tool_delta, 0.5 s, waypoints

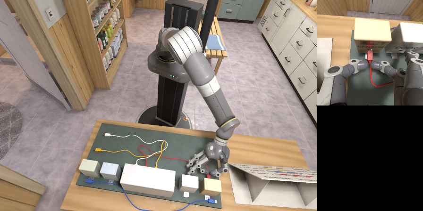R 277 829 247, -20 80 -57, -98 -10 20, 4, tips 0 -17 158, 30 101 174, 0 11 160, -30 101 174. Base. Camera 886, 3 78 63, 100 -4 0

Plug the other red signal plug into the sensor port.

R506500505500500500496t500506497i500497502m500492496r500494503 B500500500
